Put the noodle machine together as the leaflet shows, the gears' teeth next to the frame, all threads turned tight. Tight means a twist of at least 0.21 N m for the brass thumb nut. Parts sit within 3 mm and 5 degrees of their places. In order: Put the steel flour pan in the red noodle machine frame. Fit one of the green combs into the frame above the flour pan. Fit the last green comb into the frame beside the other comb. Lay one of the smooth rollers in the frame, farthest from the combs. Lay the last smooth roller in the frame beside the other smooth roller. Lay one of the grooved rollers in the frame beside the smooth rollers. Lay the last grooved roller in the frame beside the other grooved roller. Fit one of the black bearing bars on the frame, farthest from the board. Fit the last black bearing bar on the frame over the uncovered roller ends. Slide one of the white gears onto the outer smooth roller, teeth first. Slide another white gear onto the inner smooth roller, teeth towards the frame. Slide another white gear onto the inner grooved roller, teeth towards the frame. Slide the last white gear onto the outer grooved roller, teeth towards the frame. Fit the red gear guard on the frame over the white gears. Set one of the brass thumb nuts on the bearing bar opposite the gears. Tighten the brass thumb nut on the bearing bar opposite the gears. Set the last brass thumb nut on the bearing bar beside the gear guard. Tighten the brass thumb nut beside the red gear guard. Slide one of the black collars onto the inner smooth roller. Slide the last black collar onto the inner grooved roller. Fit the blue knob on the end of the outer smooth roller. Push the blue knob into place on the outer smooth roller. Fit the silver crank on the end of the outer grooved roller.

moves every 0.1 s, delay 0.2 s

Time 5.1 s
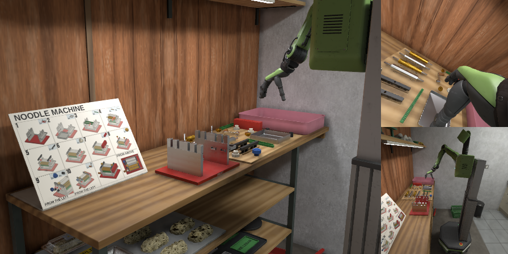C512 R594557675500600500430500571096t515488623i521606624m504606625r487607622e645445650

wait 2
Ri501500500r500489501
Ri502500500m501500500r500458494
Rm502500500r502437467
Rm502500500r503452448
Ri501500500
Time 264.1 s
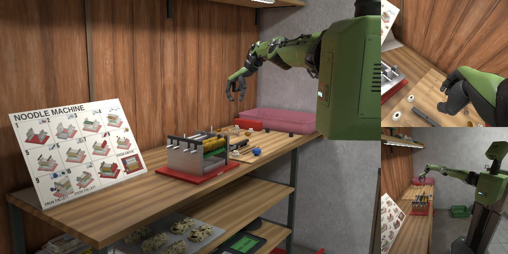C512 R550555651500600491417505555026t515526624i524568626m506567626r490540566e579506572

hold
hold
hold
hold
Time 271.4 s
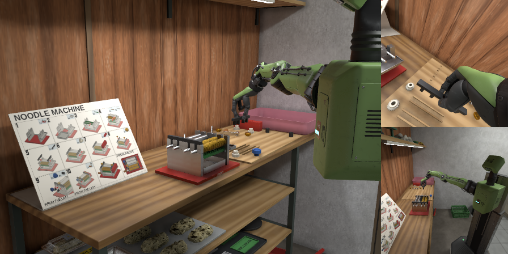C512 R555576653500600493418504557008t515534624i524557625m507558625r490542556e583527573

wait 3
R499500500
hold
hold
R500500499
hold
hold
R500497500
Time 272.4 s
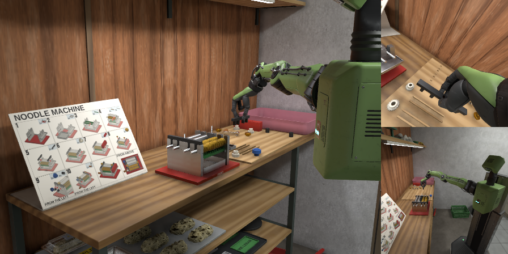C512 R555576653500600493418504557008t515534624i524557625m507558625r490542556e583527573

R500493500e500495500
R500489499e500490500
R500486499e501485500
R500483499e501482500
R500479499e501479500
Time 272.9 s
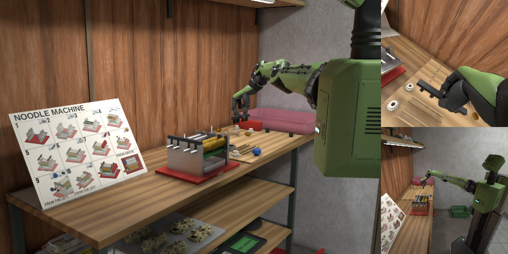C512 R555575653500600493418504557008t515534624i524557625m507558625r490542556e583525573

R500475499e500478500
R500471499e499478500
R500474499e499479500
R500478500e500480500
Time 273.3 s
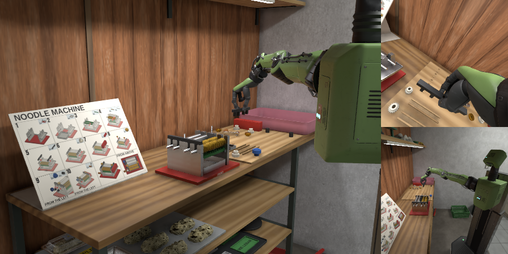C512 R555565653500600493418504557008t515534624i524557625m507558625r490542556e583517573

R500480500e501480500
R500481500e501479500
R500480499e501479500
R500478499e500479500
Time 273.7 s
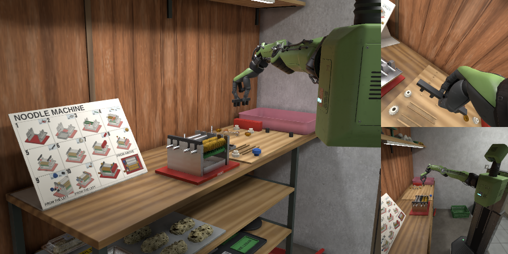C512 R555556653500600493418504557008t515534624i524557625m507558625r490542556e582508573

R500478499e500479500
R500478500e500479500
R500479500e501479500
R500479500e501479500
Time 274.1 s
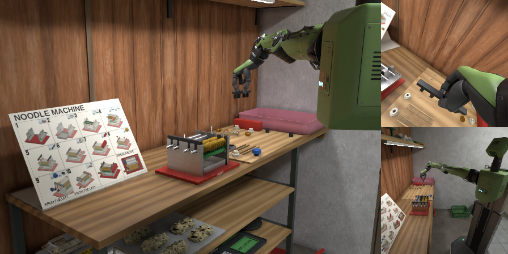C512 R555548653500600493418504557008t515534624i524557625m507558625r490542556e582499573

R500478499e500479500
R500478499e500479500
R500479499t500515495r500501499e501479500
R500478499e500479500
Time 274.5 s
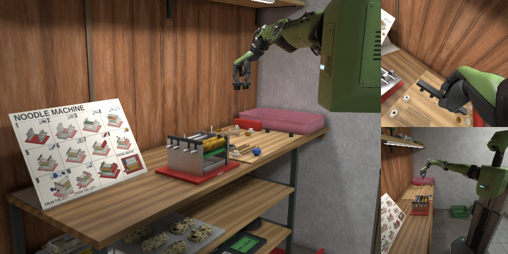C512 R555538653500600493418504557008t515534624i524557625m507558625r490542556e582490573

R500479500e500479500
R500480500e501479500
R500479499e501479500
R500478499e500479500
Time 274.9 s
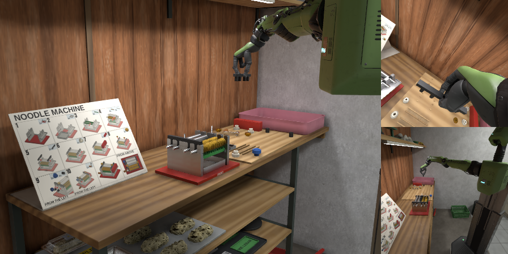C512 R555529653500600493418504557008t514534624i524557625m507558625r490543555e582481573

R500477499e500479500
R500478499e500479500
R500479500e501479500
R500479500e501479500
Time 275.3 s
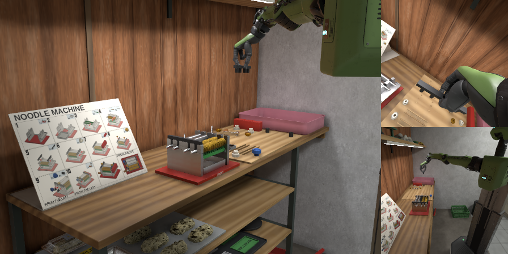C512 R555520653500600493418504557008t514534624i524557625m507558625r490543555e582472573

R500479499t502514496m499491496e501479500
R500479499e500479500
R500479499e501479500
R500479499e501479500
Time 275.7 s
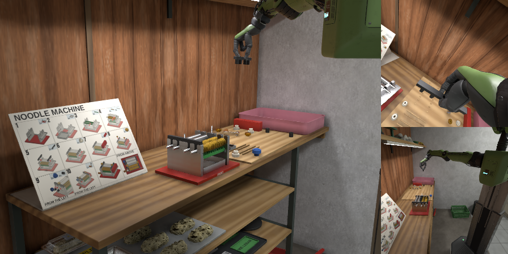C512 R555512653500600493418504557008t514534624i524557625m507558625r490543555e582463573

R500480499e501479500
R500483500e502479500
R500487500e502483500
R500492499e501490500
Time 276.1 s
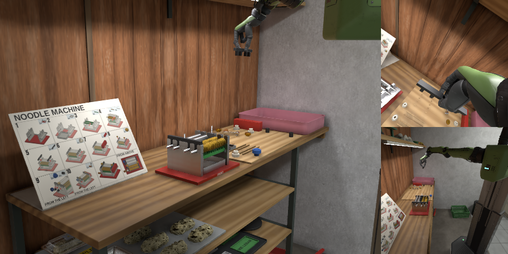C512 R555502653500600493418504557008t515534624i524557625m506557625r490543555e583454573

R500496499
hold
hold
hold
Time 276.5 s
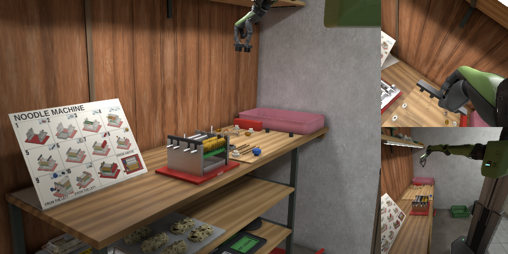C512 R555499653500600493418504557008t515534624i524557625m506557625r490543555e583449573

hold
R500510507503503506500t502516495
R500522515506508511500
R498535520508513516500
R494542522510517519500
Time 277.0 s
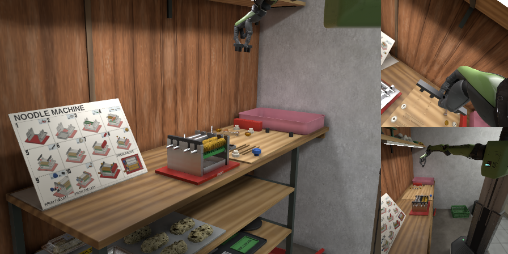C512 R555500654497600494419501559008t515534624i524557625m506557625r490543555e584450573

R487550519511523520500
R480554513510527520500
R473553503508530517500
R470550493505532515500
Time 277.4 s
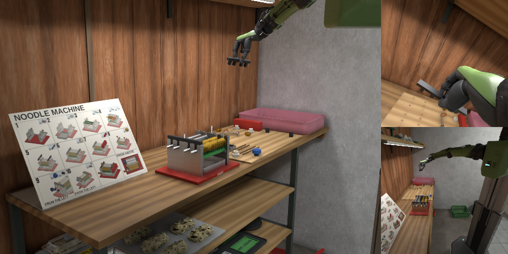C512 R552517663473596511439474575008t515534624i524557625m506557625r490543555e594458573

R469545483502532511500
R469542475499531508500
R466539465495531505500
R465537455490531502500
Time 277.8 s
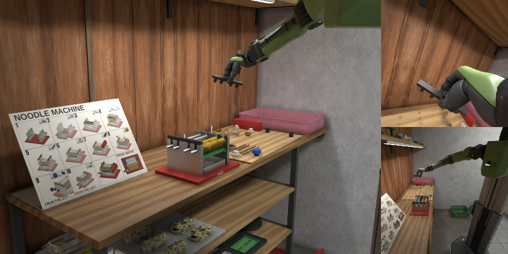C512 R540538662463587533484459590008t515534624i524557625m506557625r490543555e598475568

R464534443485531498500
R465528432481529494500
R468521427480524492500
R474513430480519492500
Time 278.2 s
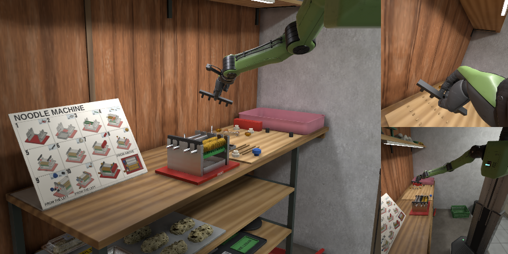C512 R526554644476590536527471592008t515534624i524557625m506557625r490543555e586495559

R480507438482515492500
R485502447484511492500
R489500458487508493500
R492499468490505494500
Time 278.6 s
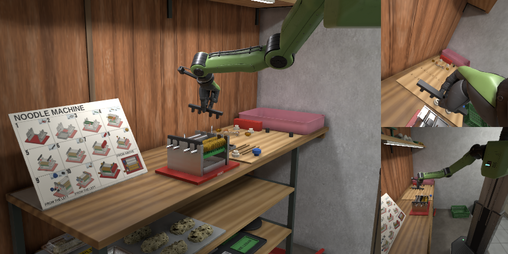C512 R515561614494599513551492585008t515534624i524557625m506557625r490543555e569504549

R496499480494503496500
hold
R501500499
hold
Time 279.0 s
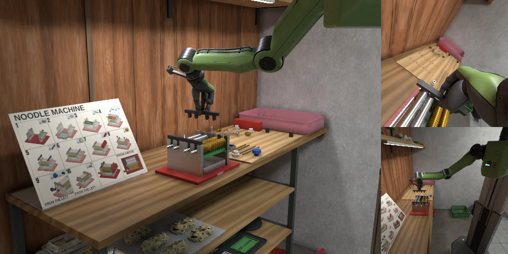C512 R511561598503600499558499582008t515534624i524557625m506557625r490543555e562506545

R500500500
hold
B500500498
B500500489
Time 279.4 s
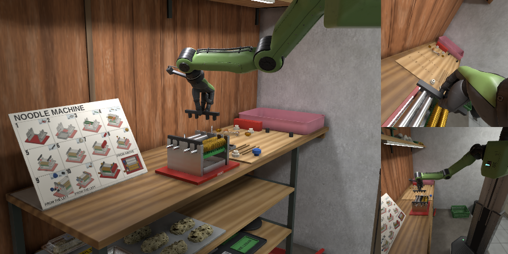C512 R511561598503600498558500581008t515534624i524557625m506557625r490543555e562506545

B500500476
R501500501 B500500470
B500500477
hold
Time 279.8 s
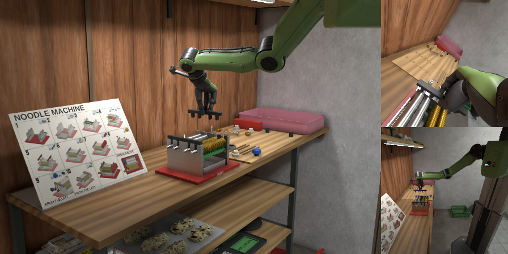C512 R516561601503600498561499580008t515534624i524557625m506557625r490543555e565506546

R498499498
hold
hold
hold
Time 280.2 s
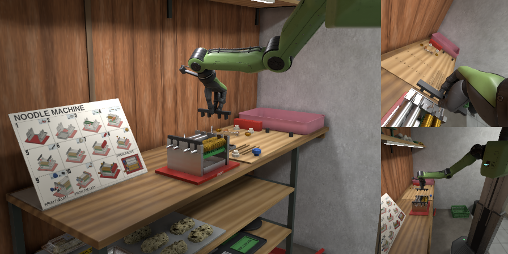C512 R523561605503600498564500577008t515534624i524557625m506557625r490543555e569506547

R501500501
hold
hold
hold
